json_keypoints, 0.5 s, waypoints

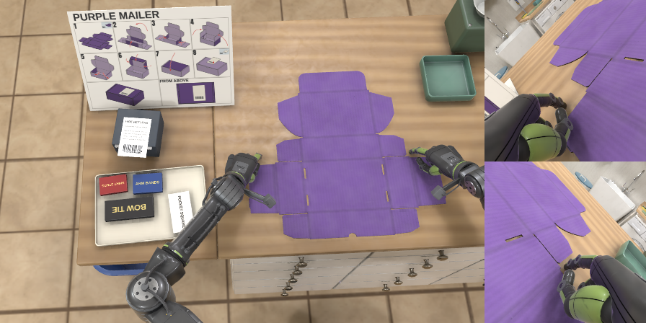R 601 -285 904, 6 2 -100, 94 35 6, 0, tips 33 78 95, 29 110 121, 5 40 64, -10 38 59, -22 38 55. L 603 213 901, 9 -4 -100, -94 34 -10, 0, tips 33 -78 94, 29 -110 121, 6 -40 64, -10 -38 59, -22 -38 55. Base. Camera 100 256 2286, 37 -2 -93, -4 -100 0
{"right": {"points": [594.4, -288.0, 1024.2, 591.7, -288.8, 903.8, 610.4, -281.9, 905.0], "thumb": [32.7, 77.7, 94.8], "index": [28.9, 110.5, 121.2], "middle": [5.1, 40.1, 63.8], "ring": [-10.1, 37.8, 59.1], "little": [-22.0, 37.7, 54.8]}, "left": {"points": [592.8, 218.3, 1020.9, 593.9, 216.8, 900.5, 612.6, 210.0, 902.4], "thumb": [32.5, -78.2, 94.4], "index": [28.7, -109.8, 121.1], "middle": [5.8, -39.9, 63.8], "ring": [-10.1, -37.5, 58.8], "little": [-22.1, -37.7, 54.8]}, "base": [0.0, 0.0, 0.000]}

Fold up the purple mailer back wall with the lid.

{"right": {"points": [537.8, -259.8, 1023.9, 534.9, -260.7, 903.5, 553.6, -253.8, 904.7], "thumb": [32.8, 78.5, 95.6], "index": [28.8, 109.4, 121.9], "middle": [5.1, 40.2, 63.7], "ring": [-10.1, 37.8, 58.9], "little": [-21.8, 37.8, 54.9]}, "left": {"points": [534.8, 247.6, 1019.8, 535.4, 246.6, 899.4, 554.2, 240.0, 901.2], "thumb": [33.2, -78.1, 94.9], "index": [28.1, -109.1, 121.8], "middle": [5.7, -39.9, 63.7], "ring": [-10.1, -37.7, 59.0], "little": [-21.4, -37.3, 55.1]}, "base": [0.4, -0.7, 0.000]}
